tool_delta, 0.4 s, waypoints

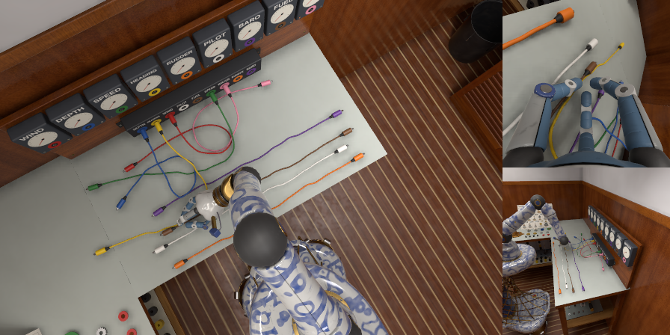R -196 1128 47, -72 57 -38, -66 -42 62, 16, tips 0 -16 147, 13 8 147, -14 8 146. Base. Camera 2018, 0 98 18, 100 0 0

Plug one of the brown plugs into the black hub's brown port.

R502500533500500500501t500499500i500500500m500500500 B500500500
